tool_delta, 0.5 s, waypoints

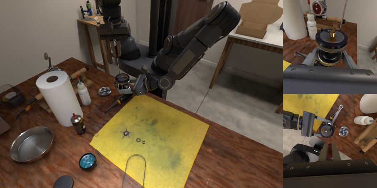R -110 346 629, 1 100 0, -100 1 -10, 11. L -89 521 606, -91 34 25, 27 0 96, 69. Base. Camera 594, 0 69 73, 100 0 0

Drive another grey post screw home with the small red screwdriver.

R500502506500500525489 L501500500500500500490 B500500500
